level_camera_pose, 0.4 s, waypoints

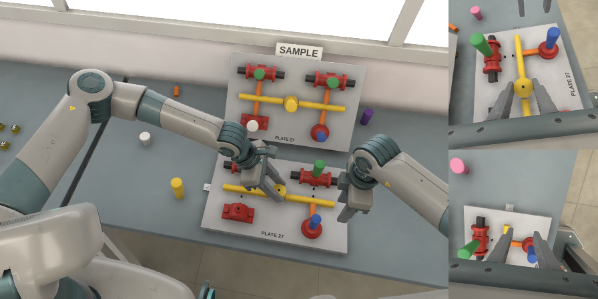R 293 857 388, 0 100 0, -20 0 -98, 46. L 137 904 469, 54 84 -11, -20 -1 -98, 42. Base. Camera 964, -2 83 56, 100 2 0
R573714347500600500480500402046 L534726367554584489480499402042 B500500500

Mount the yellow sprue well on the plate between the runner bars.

R573714347501600500480500402046 L534730367554584489480499402032
